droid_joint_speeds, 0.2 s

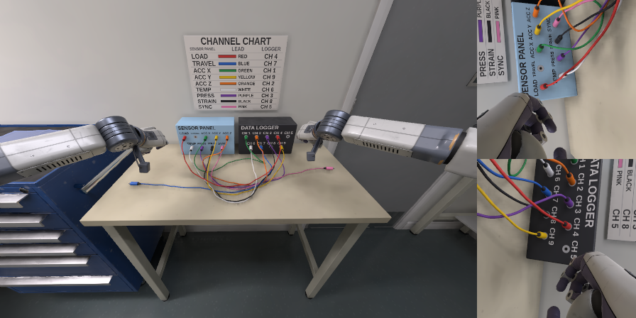R joints 112 45 -113 88 55 -48 5, 732 -307 114, 47 -57 -68, 77 64 0, 11, tips 17 29 107, 18 66 108, 6 44 74, -10 40 66, -21 39 59. L joints 110 58 -107 101 53 -51 0, 677 337 116, 49 55 -68, -74 67 0, 11, tips 18 -28 107, 17 -65 108, 7 -43 74, -10 -40 66, -21 -39 59. Torso joints 551. Base. Head 0 34. Camera 139 0 432, 83 0 -55, 0 -100 0

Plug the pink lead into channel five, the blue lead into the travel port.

[-0.08, -0.04, -0.02, 0.00, -0.34, -0.55, 0.64, 0.88, 0.000, 0.000, 0.000, 0.000, 0.000, 0.000, 0.000, 0.000, 0.000, 0.000, 0.000, 0.000, 0.000, 0.000, 0.000, -0.07, 0.05, -0.01, 0.22, -0.43, -0.57, 0.65, 0.88, 0.000, 0.000, 0.000, 0.000, 0.000, 0.000, 0.000, 0.000, 0.000, 0.000, 0.000, 0.000, 0.000, 0.000, 0.000, 0.000, 0.000, 0.000, 0.00, 0.00, 0.00]
